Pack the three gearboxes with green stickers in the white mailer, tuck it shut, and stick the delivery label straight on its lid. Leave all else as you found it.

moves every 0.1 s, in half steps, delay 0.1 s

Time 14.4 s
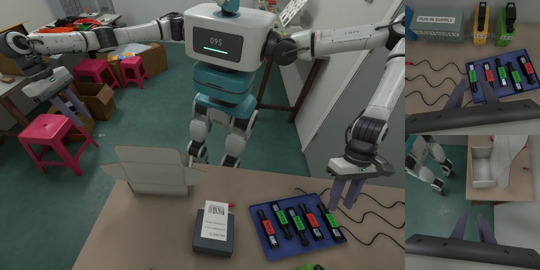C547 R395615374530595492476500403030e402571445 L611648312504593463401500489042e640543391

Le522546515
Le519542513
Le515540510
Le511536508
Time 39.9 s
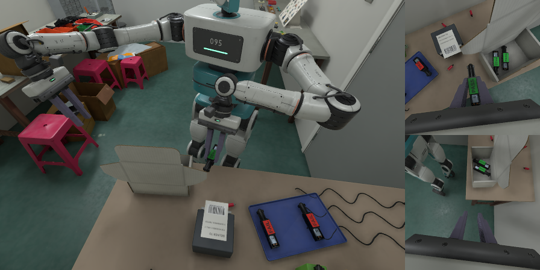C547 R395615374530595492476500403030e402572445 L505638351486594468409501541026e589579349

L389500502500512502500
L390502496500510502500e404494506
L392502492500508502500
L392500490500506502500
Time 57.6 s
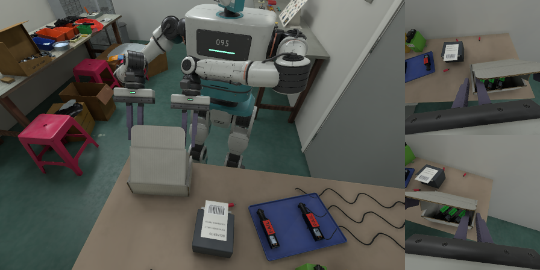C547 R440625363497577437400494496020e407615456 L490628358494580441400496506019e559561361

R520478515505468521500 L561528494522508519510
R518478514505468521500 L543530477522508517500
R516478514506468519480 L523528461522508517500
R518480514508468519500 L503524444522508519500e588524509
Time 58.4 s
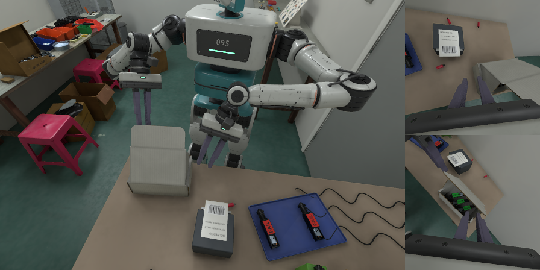C547 R449615369501582443420466450020e401602448 L501638342464589472407466511029e600571359

R519478513505468521500e488452484 L476520424521510521500
R519480513505468521500e492454483 L469522431519510521500
R519480509506468519500e497454479 L457524442520508519500
R522480501506468519500e502456472 L440530462520508519500
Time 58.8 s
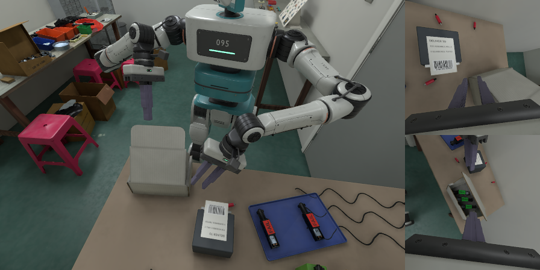C547 R453610372501585447441458431000e399591444 L496642326450586490414451510029e600579359

R527482491506468519500e509450463 L428534480518508516500
R534482484505468521500e512446457 L421534500514506514500
R537484477505470521500e521454448 L419534516511504511500
R538486469506470519500e527460447 L423532520509504509500
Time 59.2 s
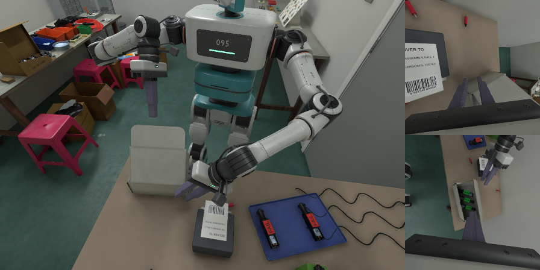C547 R459606371500587451467454418000e400580436 L481649320439579505421439507029e585588359

R539486467506470517500e526460453 L431526519509504509500
R530488472504478515500e523466463 L448522515507502507500
R521492481501484510500 L464514509503502504500
R511496489499492504500 L481506506
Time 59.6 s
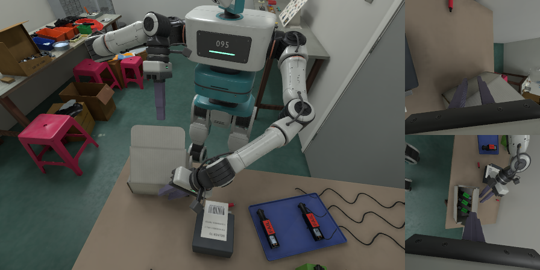C547 R467603364497589455490455411000e406572426 L467655324435575512425434504029e571594361

hold
R500500500500500500500
hold
hold
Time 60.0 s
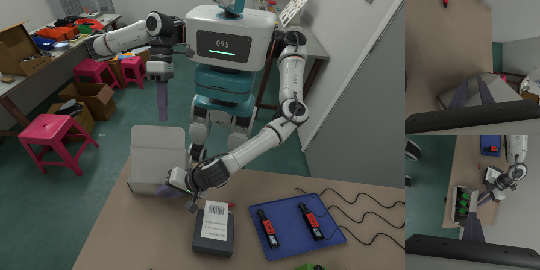C547 R468603363497589455495455411000e407571424 L464656325434574513426433504029e568595362

hold
R501520506 L501500508
R501540510 L500500518
R499536504 L500500518
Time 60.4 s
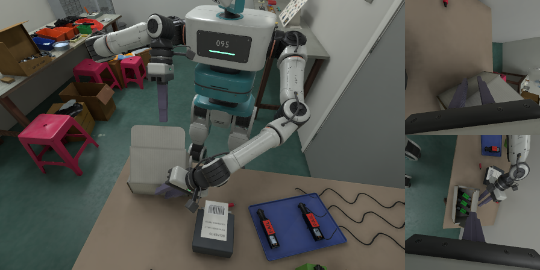C547 R468606364497589455495455411000e407572424 L465656326434574512426433504029e569595362

R499520496 L500500512
R500516498 L501500504502500500500
R501520506
R502536518498500502500
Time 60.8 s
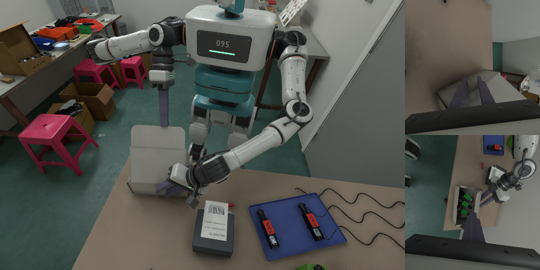C547 R468610364497589454495454411000e406575426 L465656328434574512426433504029e571595361

R501552526494500501500
R501554522492500499500
R500552512492500499500
R498552500492500501500
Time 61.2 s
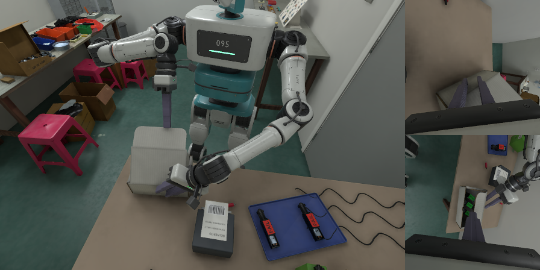C547 R469617370497587451495451413000e404579430 L465656327434574512426433504029e571595361

R497552492490500501500
R498554482490500501500
R497556473490500501500
R497554461488500500500
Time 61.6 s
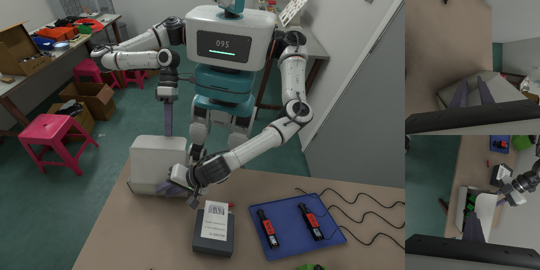C547 R469629368497583444496444417000e402586434 L465656328434574512426433504029e571595361

R496548453488500500500
R497542447488500500500
R496532453
R499502496508500499500
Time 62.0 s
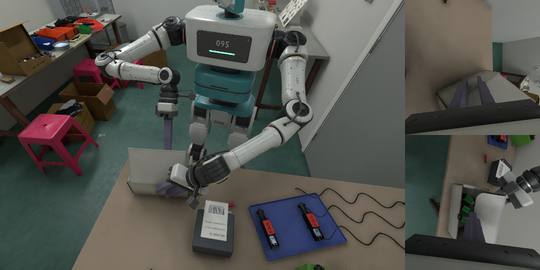C547 R468639358496578437496437422000e403593435 L465656328434574512426433504029e571595361

R502470543527500497500
R505442557534500498500
R503428551536500499500
R501422536536500499500
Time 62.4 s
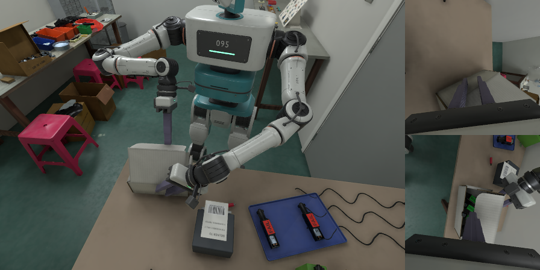C547 R468632366497588453495453412000e404588432 L465656328434574513426433504029e571595361

R500424518534500498540
R492448483526500499540
R480476449520500499540
R474494434518500498540 L500500500
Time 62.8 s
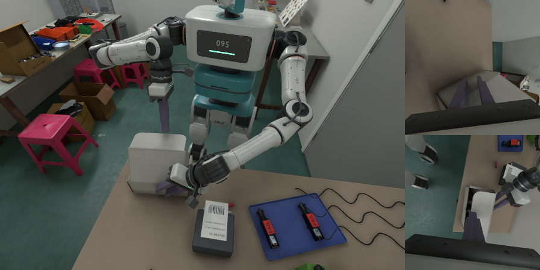C547 R467619365498596474494474404000e408578424 L465656328434574513426433504029e571595361

R474498434514500500540
R483500457508500501540
R494500485502500500540
R498500498498500500523
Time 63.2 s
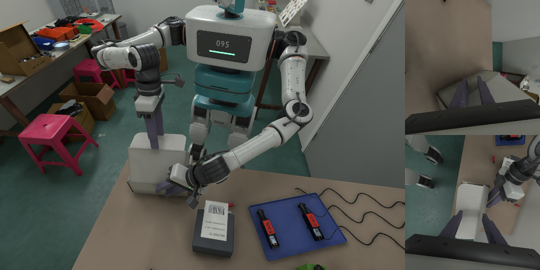C547 R463618354499599484494484402070e414575417 L465656328434574513426433504029e571595361

hold
R500500500
hold
R500502500
R501518496
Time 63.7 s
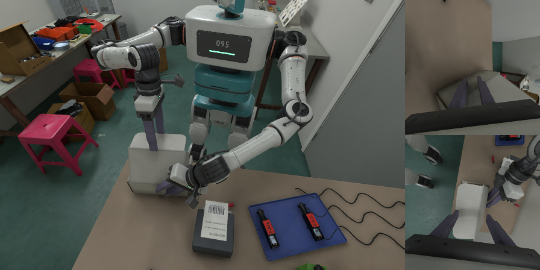C547 R463618354499598483494483402082e414575417 L465656328434574513426433504029e571595361

R499534492
R499546490502500500500
R499554492504500501486
R499556494504500501500
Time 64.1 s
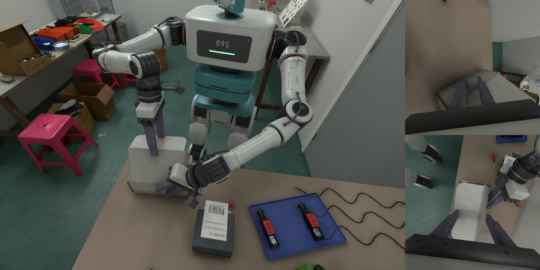C547 R463624353499599483494483402082e414578417 L465656328434574513426433504029e571595361

R501554496504500501500
R499546496500500500500
R499536494494500499500
R500530498490500501500
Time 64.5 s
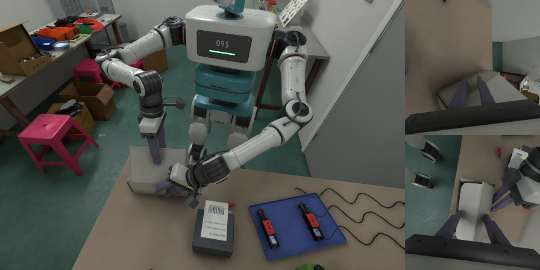C547 R462636352499599486494486401068e415583417 L465656328434574513426433504029e571595361

R500528502484500502500
R499526506482500502500
R499526508482500500497
R499526510482500502509
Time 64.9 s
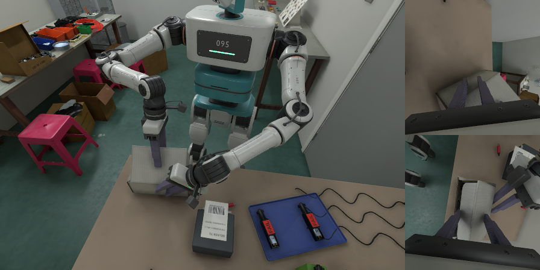C547 R463641352498597475495475403069e411587422 L465656328434574513426433504029e571595361

R500526512488500500510
R500522514506500499510
R500518516526500499500 L503498496
R500514512536500499500 L512488485
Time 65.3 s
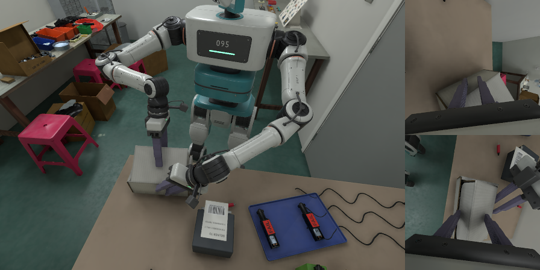C547 R463645355498594467495467406079e408590427 L465656329434574513426433504029e571595361

R500514512539500497500 L528472473
R501512508539500497500 L552458475499498504500
R501510506534500498500 L575450486499496506500
R499510504526500499500 L588444493501496506500
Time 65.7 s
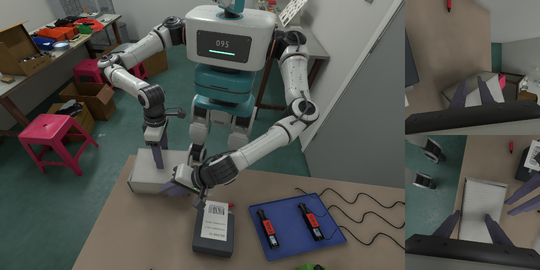C547 R463647357500599489495489401076e414588419 L469652325434574513426433504029e577593360

R500510502518500500500 L588442493501494508495
R500510502510500499500 L579444482500490514500
L569448469499486522500
R500488502 L546458456500484528500
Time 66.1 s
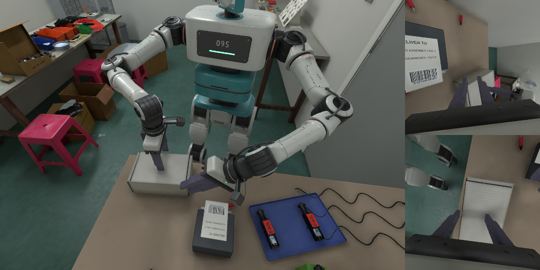C547 R463649357500600506495506400076e419588414 L489638322427568508431427500029e599590361

R498464500 L527470451500482530500
R491436493501500496500 L518478452500480530500
R478426487499500492460 L517484460500480530500
R451446473494502483460 L521496479498478530500
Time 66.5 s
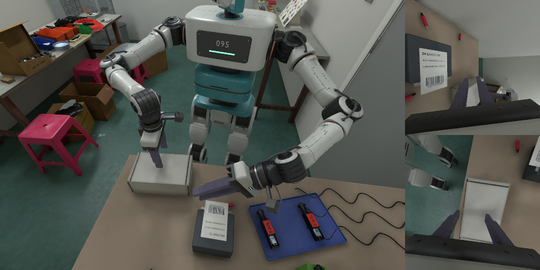C547 R462642357502600506495507400076e419584414 L497631312414551497449414492024e610595366

R433476461493502473460 L528508502498478530500
R425494458492500469460 L537522529500480532500
R429498458491500473460 L542534550500480532500
R444498468492502481464 L543538558498480530500
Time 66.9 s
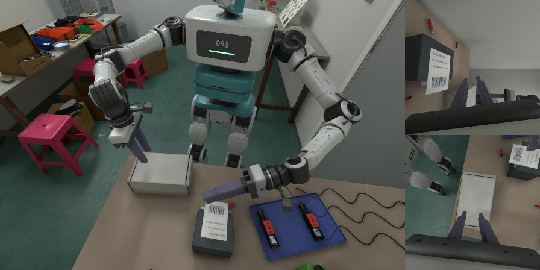C547 R449634349520598502495503400036e413582418 L503632312406530482472405486024e621605376

R462498479496502487500 L541536558498482528500
R479500489497500494500 L534530547499486522500
R493500495498500498500 L524522533500490516500
L514512518
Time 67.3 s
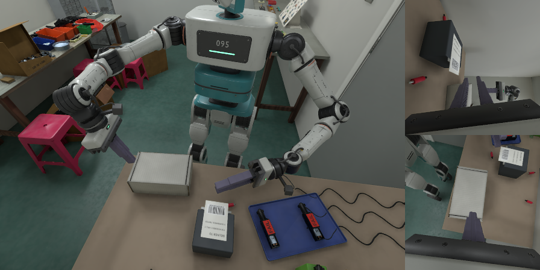C547 R440634344531595498494500400000e413582419 L512639323406511469493401485024e630620396

L505506509499498504500
hold
L498502500
hold
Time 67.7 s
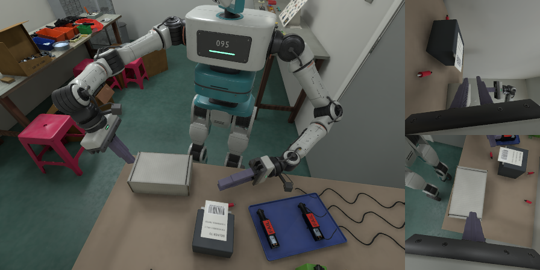C547 R440634344531595498494500400000e413582419 L514641326406507466498401485024e630624401

hold
L499524496
L498546488500502500500
L495552473
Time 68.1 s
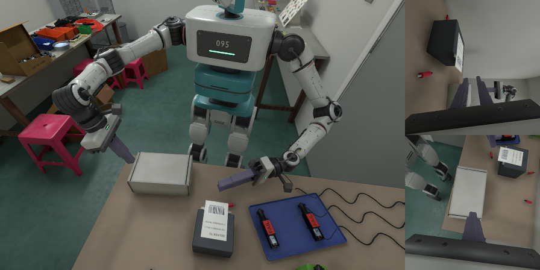C547 R440634344531595498494500400000e413582419 L514643325406507466498401485024e628625401

L495544459
L494526457
L495508461
L497500475
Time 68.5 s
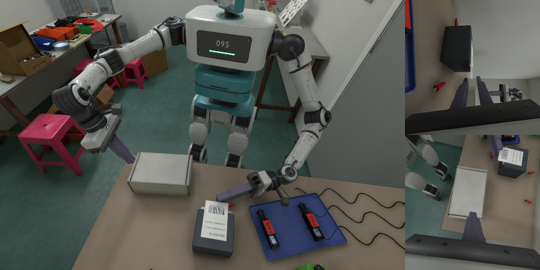C547 R440634344531595498494500400000e413582419 L513652318406507467498401485024e620630399

hold
hold
L500500500500500498475
hold
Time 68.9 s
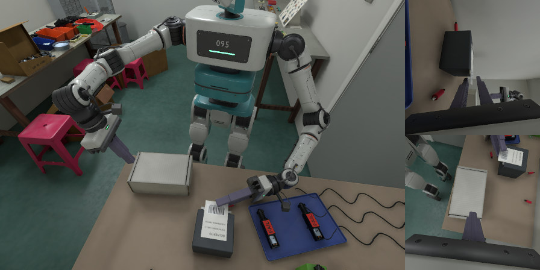C547 R440634344531595498494500400000e413582419 L512652315406507467498401485024e618630397

L500500500500500500500
hold
hold
hold
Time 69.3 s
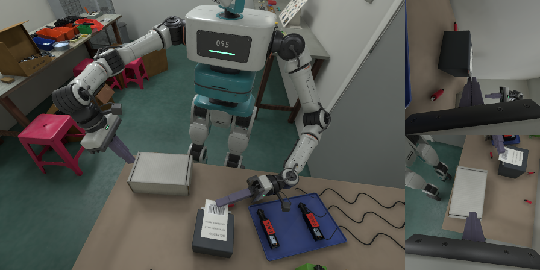C547 R440634344531595498494500400000e413582419 L512651315406507467498401485000e618629396

L500502502
L501484508
L500460518
L492436531
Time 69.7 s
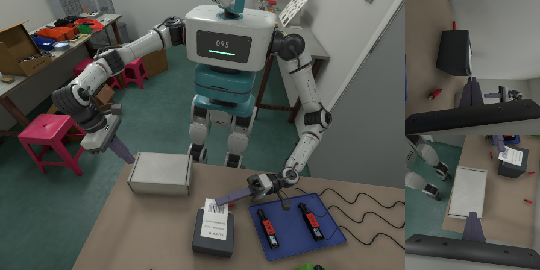C547 R440634344531595498494500400000e413582419 L512649316406507467498401485000e619629396

L479424538
L458430547
L440444555500498500500
L427470561500496500500
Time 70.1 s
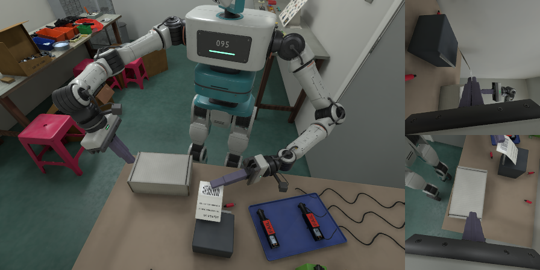C547 R440634344531595498494500400000e413582419 L506634325406508467497401485000e627621395

L421494564500496502500
L417508564500496502500
L415510563500496500500
L415508563500496500500
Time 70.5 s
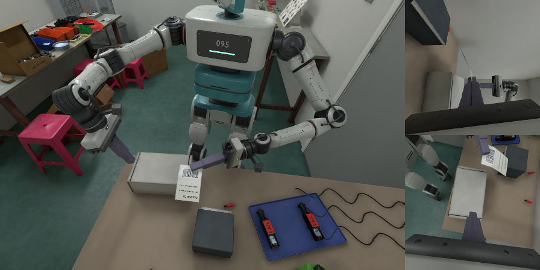C547 R440634344531595498494500400000e413582419 L488633339407507464499401485000e623619388

L417510564500494500500
L419510562
L426510559500496498500
L442508545
